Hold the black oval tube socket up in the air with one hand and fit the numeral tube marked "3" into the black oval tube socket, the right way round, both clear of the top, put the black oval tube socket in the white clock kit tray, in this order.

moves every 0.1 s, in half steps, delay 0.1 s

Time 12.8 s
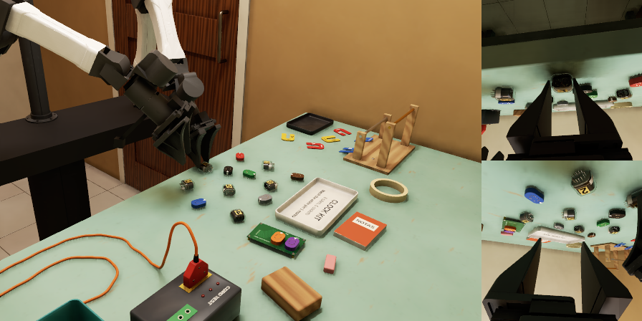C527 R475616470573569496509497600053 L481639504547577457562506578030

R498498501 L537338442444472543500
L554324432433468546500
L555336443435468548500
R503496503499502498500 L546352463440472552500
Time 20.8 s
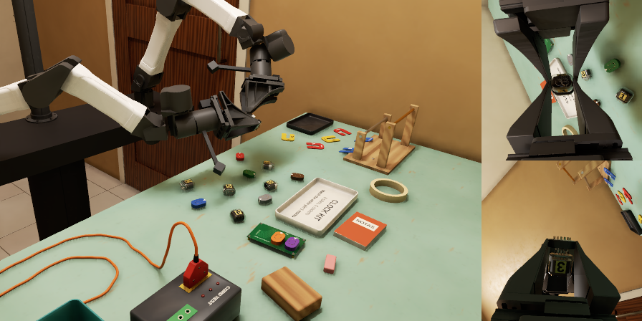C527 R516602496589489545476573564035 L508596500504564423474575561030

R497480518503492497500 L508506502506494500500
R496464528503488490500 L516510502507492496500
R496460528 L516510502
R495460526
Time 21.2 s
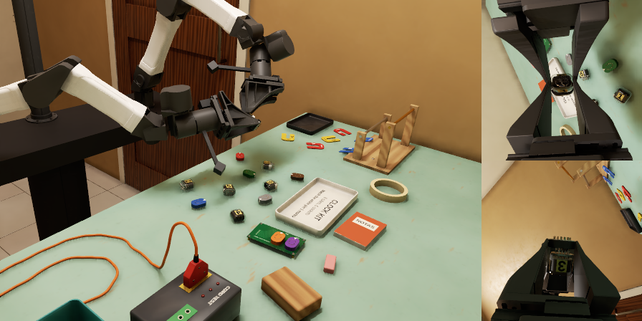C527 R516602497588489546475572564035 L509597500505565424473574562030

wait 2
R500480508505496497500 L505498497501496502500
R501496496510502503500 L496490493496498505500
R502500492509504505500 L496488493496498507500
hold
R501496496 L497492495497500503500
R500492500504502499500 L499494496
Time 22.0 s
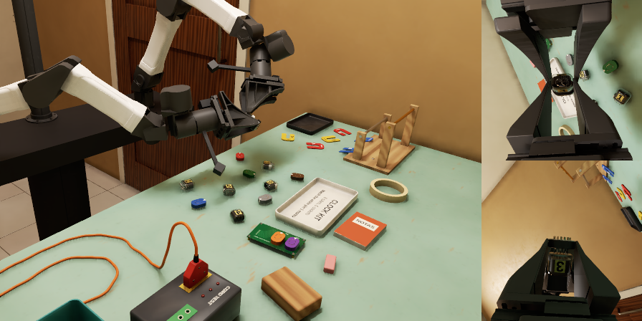C527 R516602496589489545475571566035 L509596500504565424471574561030

R497474510504498495500 L507500498498498499500
R495458517503496488500 L515506500501496496500
R495454519503494488500 L516508500
hold
R495454517
hold
R494448521502494486500 L517510499502496494500
R488416544500486477500 L535522508505492491500
R477372576498474462500 L561536519511486484500
R448292620496460439500 L599556534518476472500
R414210667496446412500 L640576550528464460500
R370136705494432386500 L678592562535454448500
R328074736490420364500 L713604576543442435500
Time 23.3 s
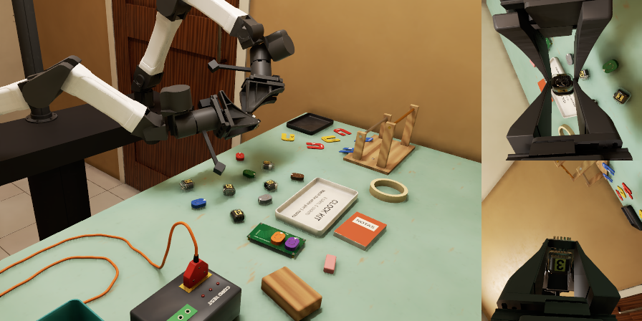C527 R516601497588487547475571566035 L510597501506565424471574561030

R304044748489416354500 L731608581547438430500
R287022756487412345500 L742608586548434426500
R281012754488412343500 L744604587548434424500
R288018746487414345500 L736598583
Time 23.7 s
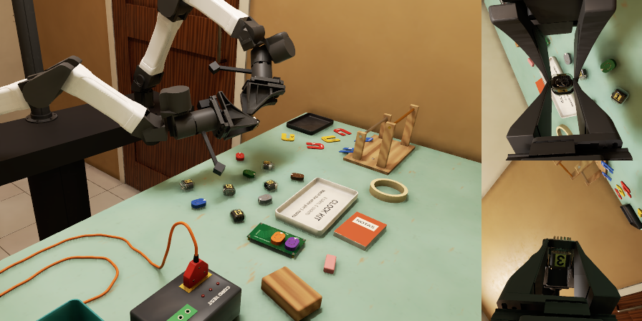C527 R515600499587486548475571566035 L511599502507566425470573562030

R337080712491426371500 L702584565539446436500
R500500500500500500500 L500500500500500500500
hold
hold
hold
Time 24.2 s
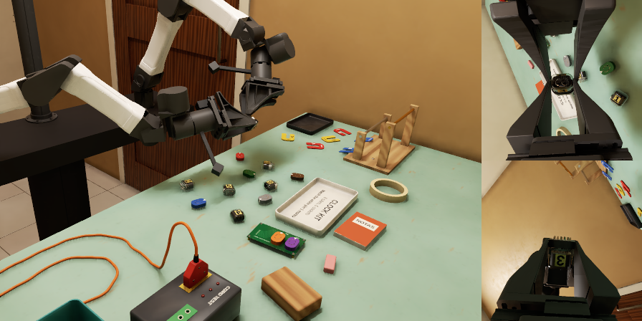C527 R514600499586486548475571566035 L510599501505566425470573562030

hold
R508512492501504502500 L504498499500498500500
R506538479502508509500 L490490497499502504500
R507544475501508511500 L488488497498502506500
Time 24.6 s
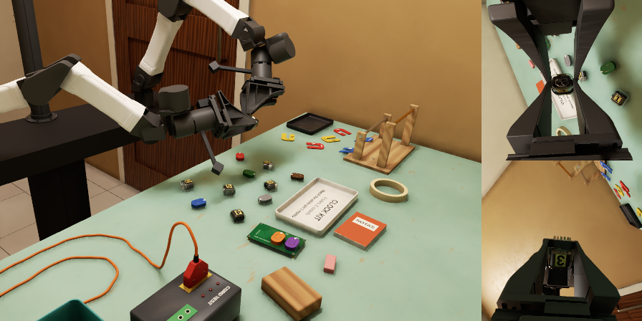C527 R515603498588489547473571566035 L509598501503565424470573561030

R506538479 L492490498499502504500
R504508499502500501500 L506498502502498499500
R500478515502496492500 L519508505504494495500
R501472517501494490500 L521510506504494493500
R502472515
R501472511
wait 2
R502472509501496490510
R502474509501496490506
hold
R502474509
R498470506
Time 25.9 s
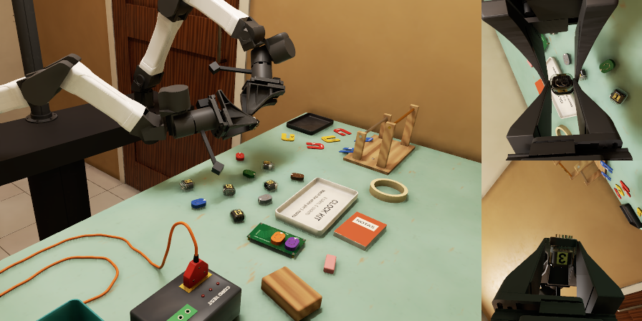C527 R515602498588489547474571566041 L510598501504565425470573561030

R483450485501498488500 L508500500501498498500
R464428459503500482500 L502498499498500501500
R441416421503504482500 L505500497499502498500
R427398382502508480519 L516506494502502492500
R431376348501516473500 L546524484509506476500
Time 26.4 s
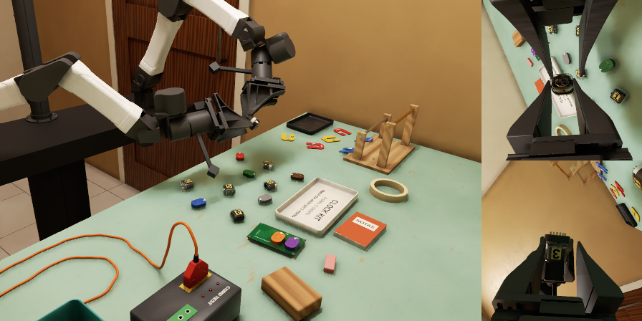C527 R511605495588491547472570566041 L510598501505566425470573562030

R440368338502520471500 L581544469517512455500
R452382360501518473500 L621566455525516434500
R464406399502512480500 L638584445532518422500
R475432441500506485500 L640590439536520417500
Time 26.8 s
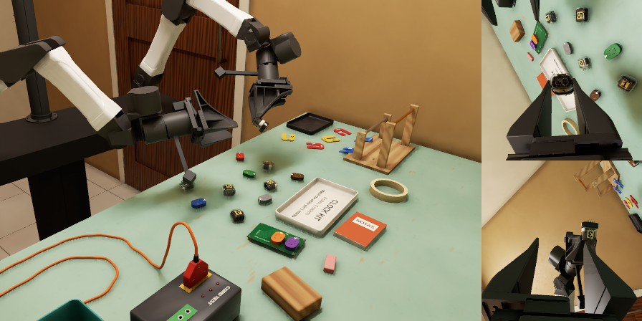C527 R502597471592486537483571568060 L517601499511567427481574565030

R482452468 L638586439538520415500
R486462490 L640576444539518413500
R489462501502496494500 L642568446539516413500
L639562450541514414500
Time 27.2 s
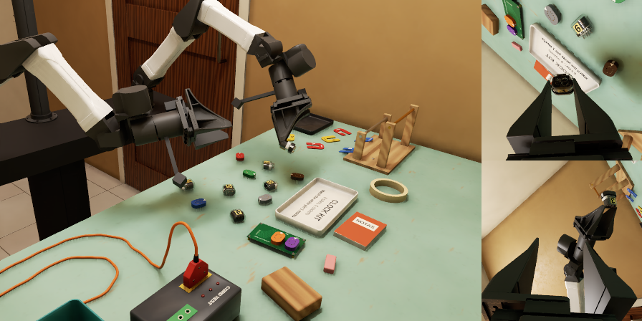C527 R500594463593484533488572569060 L534612490528571436512564576030

L634558450542512416500
L624558452542510418500
L611560452538508423500
L589556458530506436500
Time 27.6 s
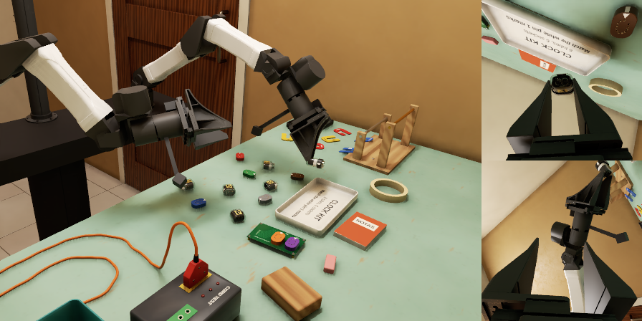C527 R500594463593484533488572569060 L552620482550566444537542583030

L568550465522504450500
L548536476
L535520481506502477500
L525506486500500485500
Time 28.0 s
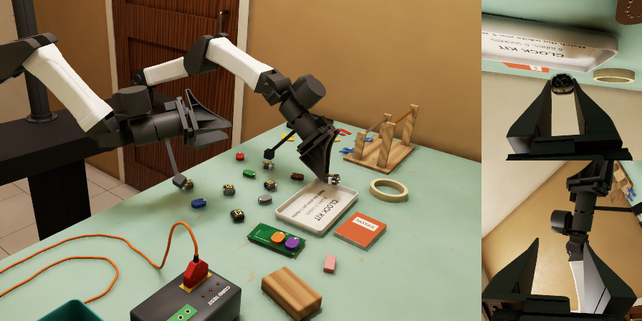C527 R500594463593484533488572569060 L560628477562560450547522586030

hold
L513502489498500493500
hold
hold
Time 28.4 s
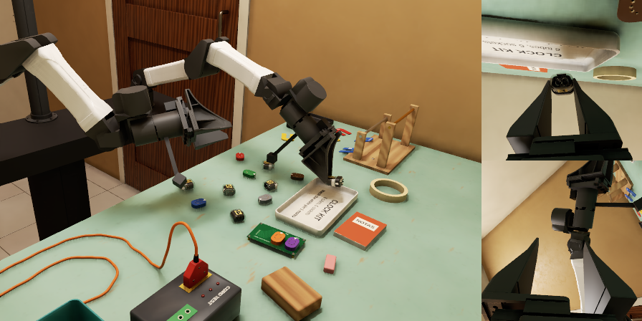C527 R500594463593484533488572569060 L562628476564559450548520586030

hold
L505498495495506495500
L503496497491510495500
L495556505495510503500
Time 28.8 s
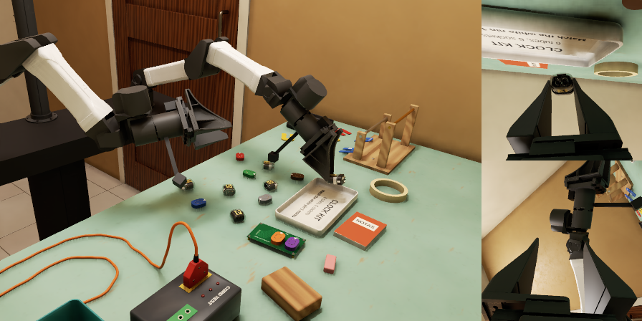C527 R500594463593484533488572569060 L563627476565557450548520585030

L480620511503510511500
L482616514505506512500
L490598514504504507500
L484594518509502513500
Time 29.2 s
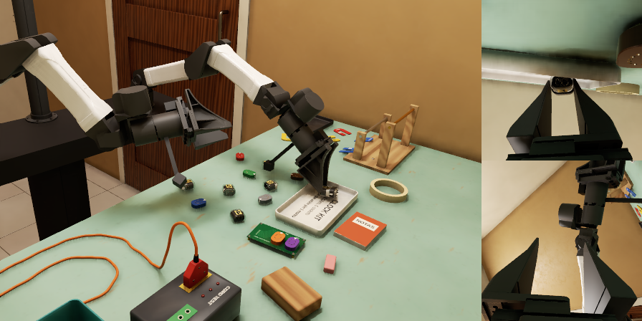C527 R500594463593484533488572569060 L560635477561560449549522584030

L470608531515502521500
L463618537518502524500
L460624541520502526500
L458628540521502529500
L456630540
L456630540
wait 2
L456630540521502529520
hold
